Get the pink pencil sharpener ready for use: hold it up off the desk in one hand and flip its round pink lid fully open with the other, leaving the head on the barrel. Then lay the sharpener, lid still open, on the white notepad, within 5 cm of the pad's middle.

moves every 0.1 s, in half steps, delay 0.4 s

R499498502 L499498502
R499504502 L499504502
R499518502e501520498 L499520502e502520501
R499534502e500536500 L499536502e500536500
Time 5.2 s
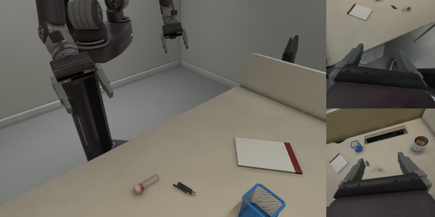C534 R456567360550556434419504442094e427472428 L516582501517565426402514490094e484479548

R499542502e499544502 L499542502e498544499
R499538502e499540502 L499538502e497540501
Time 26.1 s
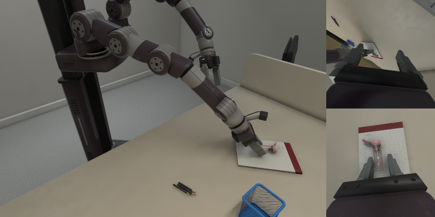C534 R589646393565575488487496401040e498565425 L555611462513581442564537567094e501520521

R462444506
R454424510
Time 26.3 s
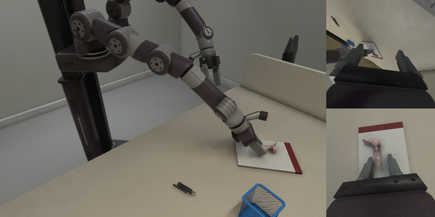C534 R589646393565575488487496401040e499564425 L555611462513581442564537567094e501520521

R452406511
R457404513
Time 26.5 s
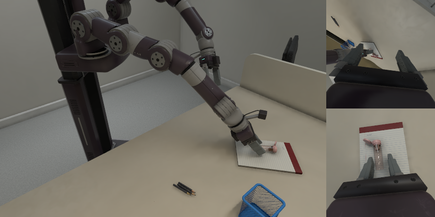C534 R587642393565575488487496401040e500555424 L555611462513581442564537567094e501520521

R468422512
R482456511
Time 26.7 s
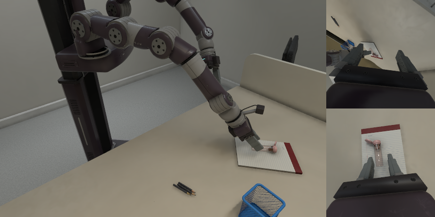C534 R584635394565575488487496401040e501543423 L555611462513581442564537567094e501520521

hold
hold
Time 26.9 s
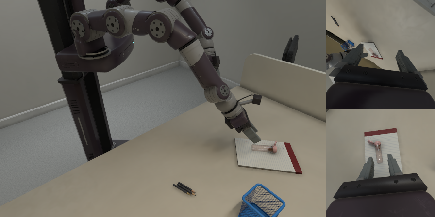C534 R579625394566575488487495401040e499530423 L555611462513581442564537567094e501520521

hold
hold
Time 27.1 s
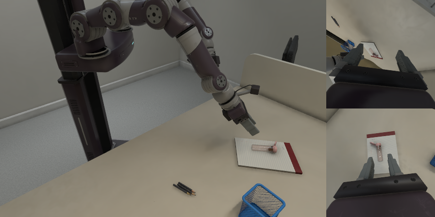C534 R578620395565575488487495401040e498524423 L555611462513581442564537567094e501520521

hold
R496496505
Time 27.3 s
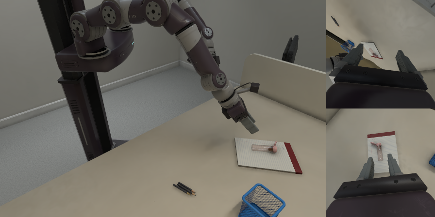C534 R578620395565575488487496401040e498524423 L555611462513581442564537567094e501520521

R496496505
hold
hold
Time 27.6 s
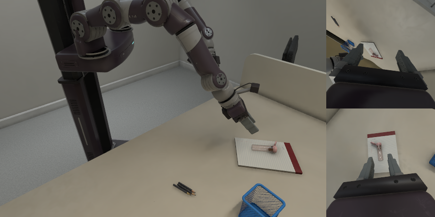C534 R578620395565575488487496401040e498524423 L555611462513581442564537567094e501520521

hold
hold
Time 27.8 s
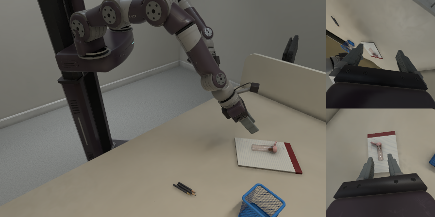C534 R577620395565575488487496401040e498524423 L555611462513581442564537567094e501520521

hold
hold
